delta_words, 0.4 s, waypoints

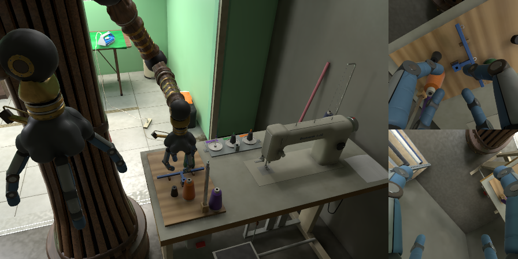R -253 457 418, 0 100 0, 90 0 45, 195, tips 0 -110 179, 109 0 179, 0 109 179, -109 0 179. L -38 857 901, 0 100 1, -59 -1 81, 59, tips 0 39 179, 39 0 179, 0 -40 178, -39 0 179. Base. Camera 1010, 2 60 80, 100 -3 0

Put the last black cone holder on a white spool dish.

R near 1 tipaway 0 L left 24 down 35 near 52 cw 2 open 1t500499500i500500500m500500500r500500500 B500500500
